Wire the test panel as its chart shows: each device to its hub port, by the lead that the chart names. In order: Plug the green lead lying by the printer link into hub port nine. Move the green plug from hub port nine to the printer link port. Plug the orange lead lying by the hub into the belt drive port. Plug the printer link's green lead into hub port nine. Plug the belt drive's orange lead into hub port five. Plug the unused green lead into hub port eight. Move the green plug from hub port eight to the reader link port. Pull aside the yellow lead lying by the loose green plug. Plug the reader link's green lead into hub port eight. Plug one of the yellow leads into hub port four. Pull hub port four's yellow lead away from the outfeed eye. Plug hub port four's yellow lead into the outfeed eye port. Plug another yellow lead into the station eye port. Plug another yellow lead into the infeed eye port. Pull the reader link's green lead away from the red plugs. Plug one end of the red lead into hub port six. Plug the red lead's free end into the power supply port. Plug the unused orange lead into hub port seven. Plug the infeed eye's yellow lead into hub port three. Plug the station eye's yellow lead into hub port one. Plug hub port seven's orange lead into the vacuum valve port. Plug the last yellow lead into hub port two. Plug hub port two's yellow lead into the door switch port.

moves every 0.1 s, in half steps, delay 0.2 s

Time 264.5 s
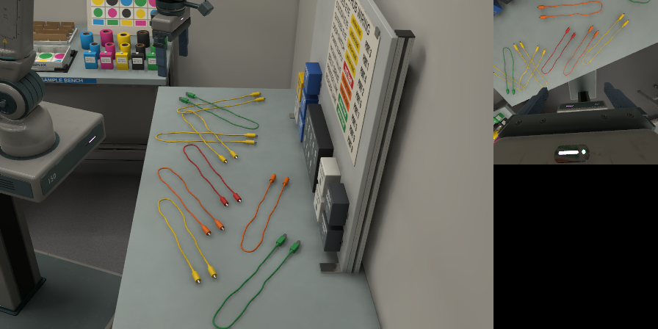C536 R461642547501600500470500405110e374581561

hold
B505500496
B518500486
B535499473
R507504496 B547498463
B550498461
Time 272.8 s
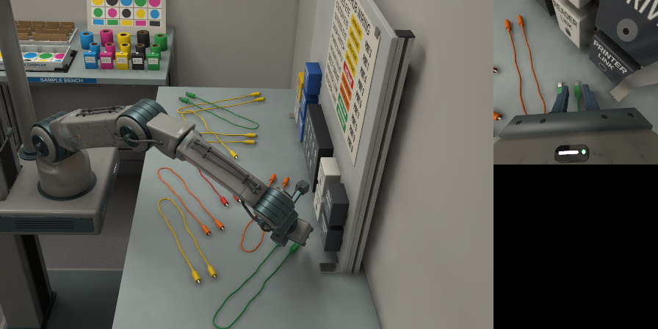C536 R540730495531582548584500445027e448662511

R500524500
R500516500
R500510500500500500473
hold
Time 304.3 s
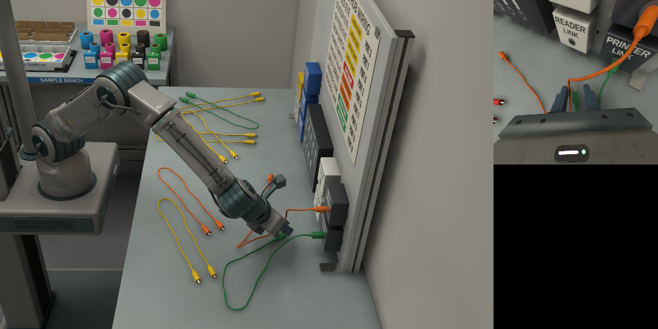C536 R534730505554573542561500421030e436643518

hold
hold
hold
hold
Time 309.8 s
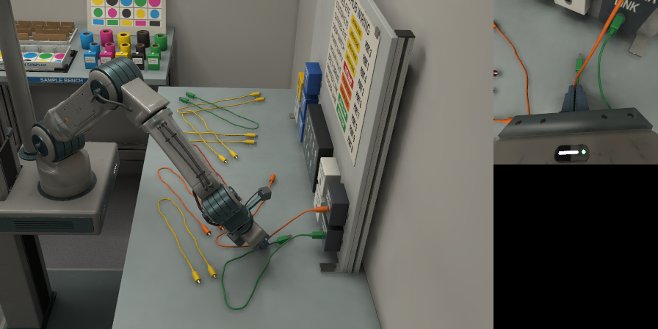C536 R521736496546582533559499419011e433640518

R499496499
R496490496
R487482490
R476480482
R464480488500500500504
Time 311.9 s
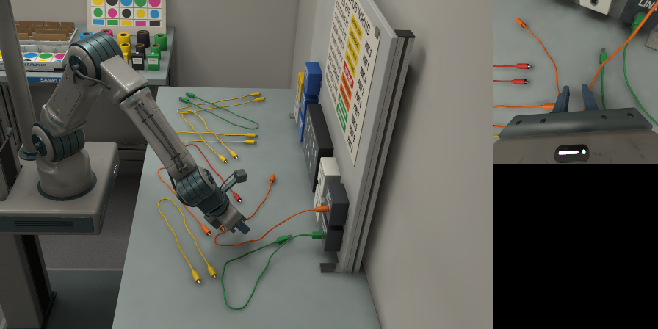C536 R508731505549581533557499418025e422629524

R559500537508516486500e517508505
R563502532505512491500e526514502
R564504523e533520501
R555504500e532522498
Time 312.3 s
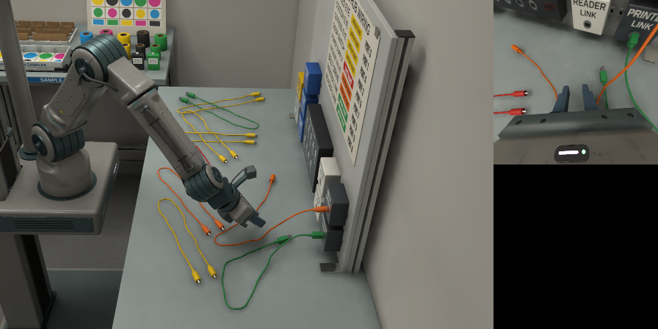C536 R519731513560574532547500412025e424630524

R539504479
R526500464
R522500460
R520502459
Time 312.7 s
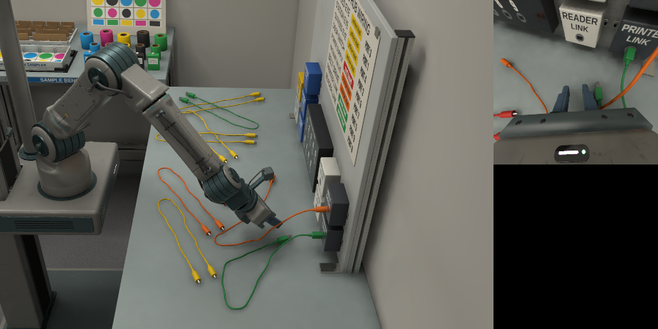C536 R529731512560573531546500411025e431635524

R519502463
R513502471
R508500483
R505500491
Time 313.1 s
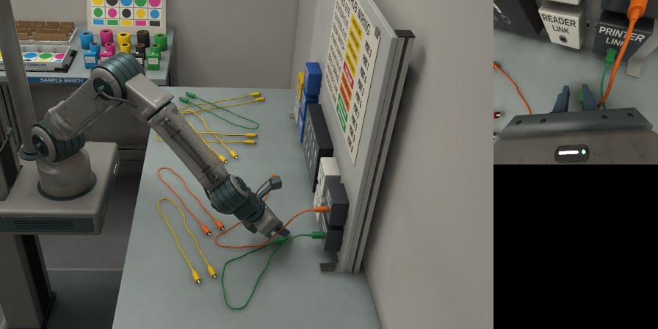C536 R533732504560573532546500411025e434639520

R503500497
hold
hold
hold
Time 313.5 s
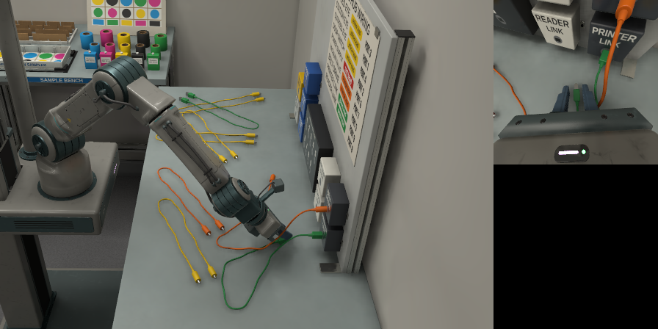C536 R534732502561573531546500411025e435640519

hold
R494506497500500500503
R491512495499502501500
R490516493
R493516496
R496516499
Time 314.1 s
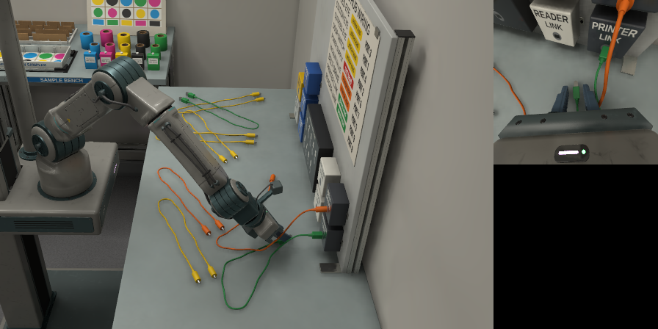C536 R533733501560574530545500411028e435640519

R497512500
R500506500
R500502500500502500472
hold
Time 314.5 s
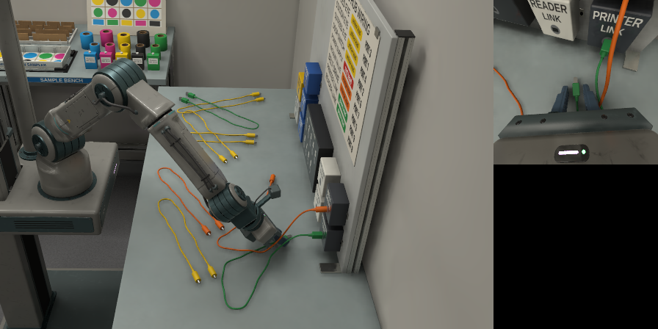C536 R532736501560574530545500411028e435641518

R500500500500500500500
hold
R500500500
R497498506
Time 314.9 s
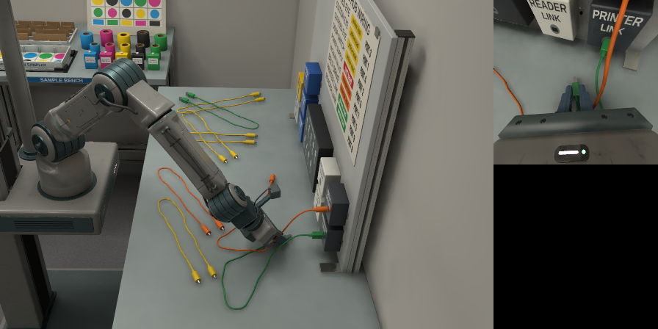C536 R532736501561574530545500411013e435641518

R496492513
R493484521
R491476533
R487466546
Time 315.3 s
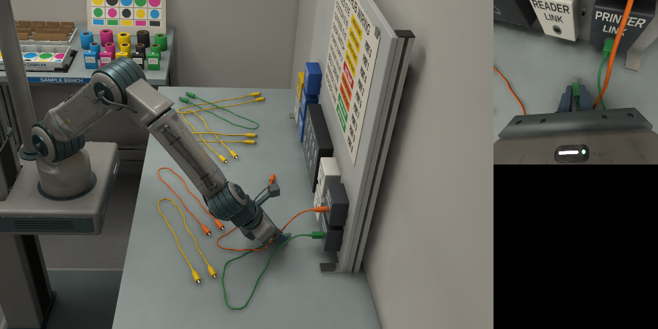C536 R532735503561574530545500411013e435641518

R486452553500502500500
R488428547504510501500
R494412538511518505500
R495424548530520512500
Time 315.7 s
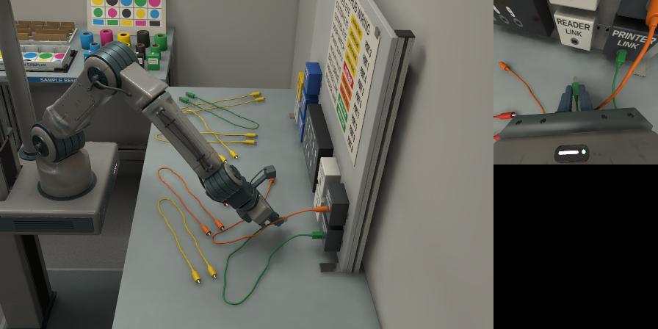C536 R529727512561574529544500410013e430634524

R497454567547520517500
R498482578560520518500
R498494581564518517500
R498504581565516515500
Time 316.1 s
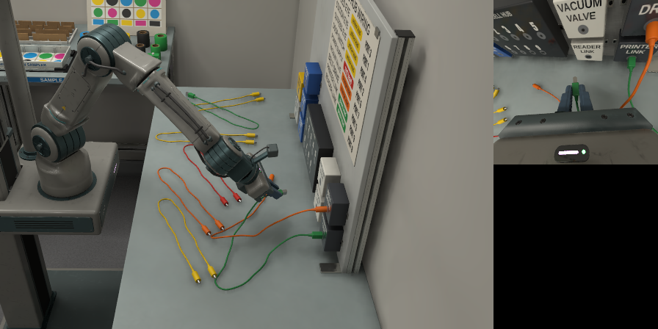C536 R528714523559571538529525408013e425627532

R499508579564514514500
R502508579564514511500
R505508579565514510500
R513510573567514508500e533538471
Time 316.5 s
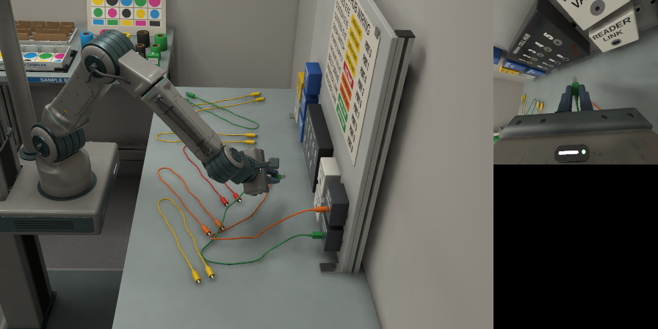C536 R528715539558555560514566426013e428630529

R521514567565512507500
R537518557561512506500
R546520544555510503500
R546518527542508502500
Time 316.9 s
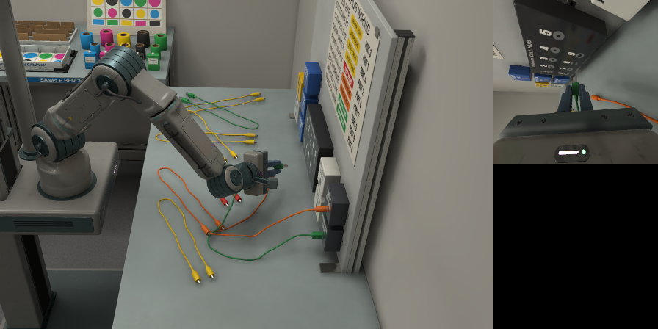C536 R531718554561528574504593462013e434637524

R540514513528504499500
R528508505516502501500
R518506501508500500500
R508504500
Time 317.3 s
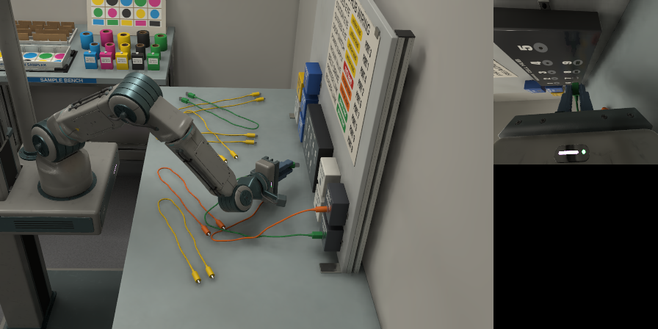C536 R540721559564508576501599488013e443650518

R503502500
R501500501500502500500
hold
R500500500
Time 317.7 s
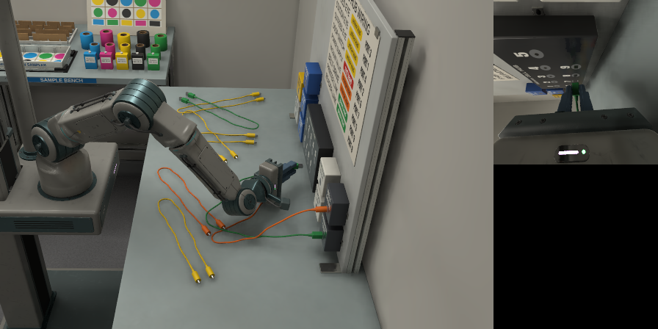C536 R542722559564506576501600491013e445653517

hold
hold
R507502493507500501500
R512504484514500502500
R517504483514500502500
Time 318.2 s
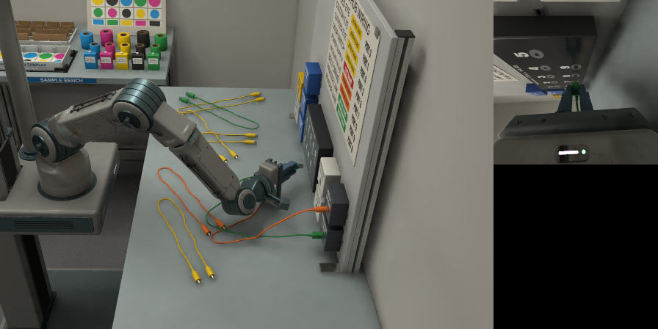C536 R542722559565506576501600491013e445653517

R515502487510500501500
R513500495506500500500
R510500498
R510500501
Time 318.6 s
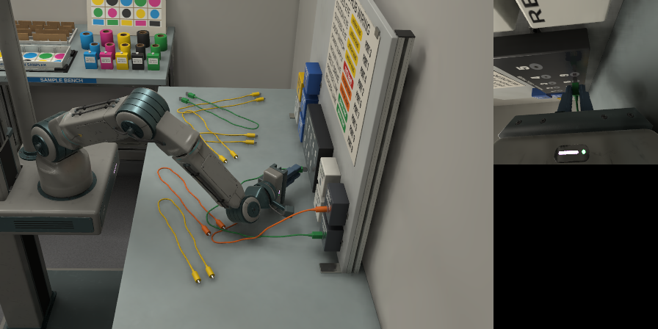C536 R545722556565501576499600500013e447658514

R510500501
R513500501
R513500501
R510500501
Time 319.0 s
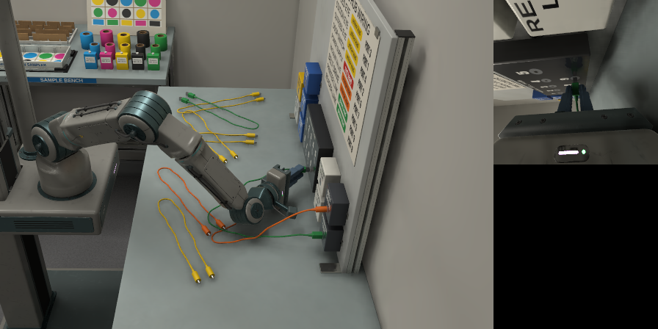C536 R547722556565500576500600501013e448659514

hold
hold
R514500502
R521500504
R524500504
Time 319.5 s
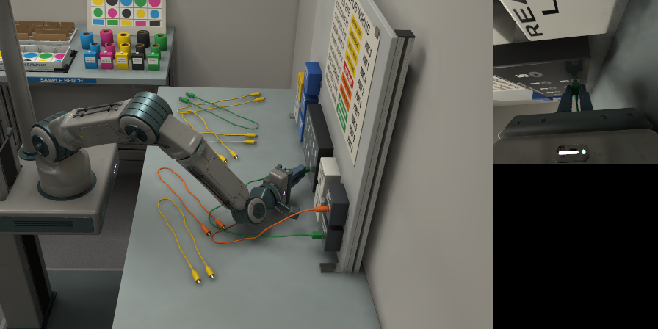C536 R548722556565500576500600501013e449660515

R520500505
R517500505
R514500505
R506500503
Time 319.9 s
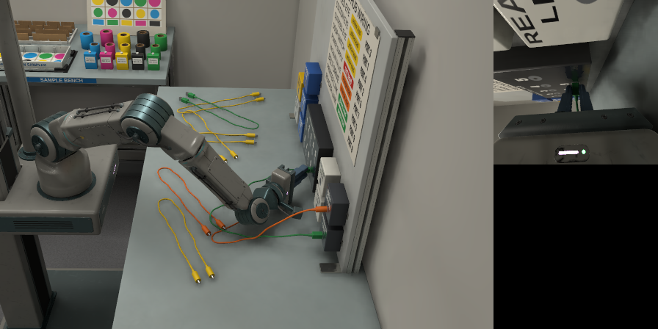C536 R550722556564500577500600500013e450661515

R497500500
R496500502
R497500500
R497500500
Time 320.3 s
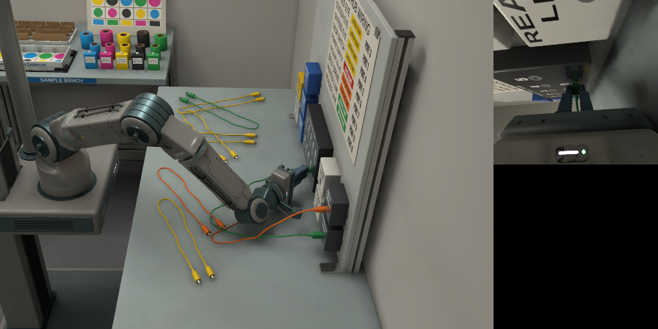C536 R550722557565500576500600501013e450661515

hold
R497500500500500500512
hold
hold
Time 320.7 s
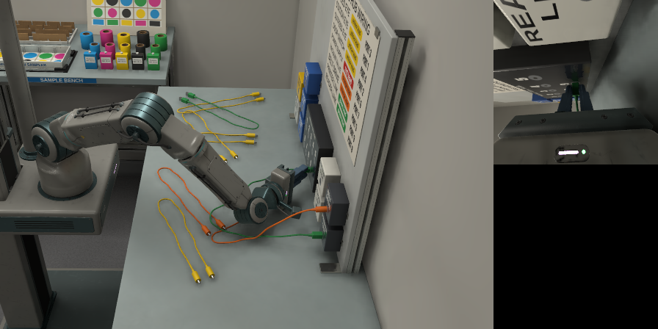C536 R550722557565500576500600500013e450660515

hold
R499500499
R494500494
R490498488
R478494474
